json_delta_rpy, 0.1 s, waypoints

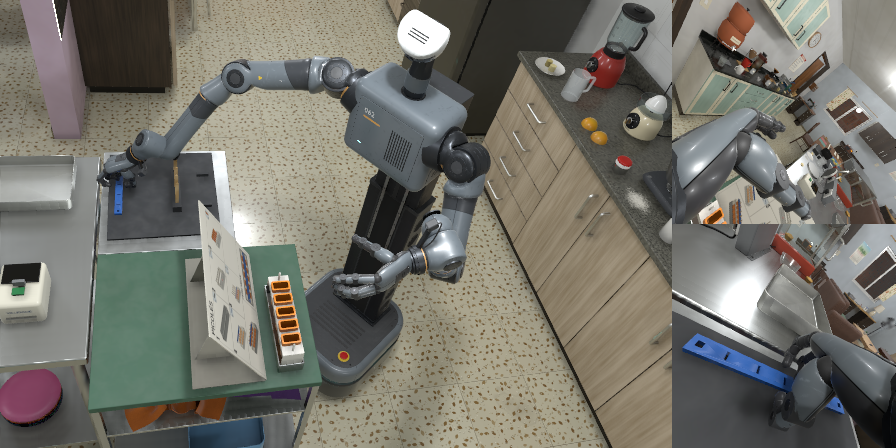R 559 -662 887, 1 -2 -100, 65 -76 2, 22, tips 17 20 107, 26 73 109, 6 44 75, -13 40 67. L 555 217 1363, 34 -93 -16, -92 -36 14, 96, tips 17 13 122, 29 -106 123, 6 -107 125, -18 -107 121. Base. Camera 1258 572 2351, -58 -33 -75, -65 74 17

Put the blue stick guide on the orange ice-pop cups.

{"right": {"position": {"x": -0.5, "y": 0.1, "z": -0.6}, "rotation": {"roll": 0.4, "pitch": 0.0, "yaw": 0.5}, "thumb": {"thumb_x": 0.0, "thumb_y": 0.0, "thumb_z": -0.1}, "index": {"index_x": 0.0, "index_y": -2.0, "index_z": 0.0}, "middle": {"middle_x": 0.0, "middle_y": 0.1, "middle_z": -0.4}, "ring": {"ring_x": 0.0, "ring_y": 0.0, "ring_z": 0.7}}, "left": {"position": {"x": -0.1, "y": 0.3, "z": -0.2}}, "base": {"forward": 0.1, "left": -0.1, "turn_left": 0.0}}
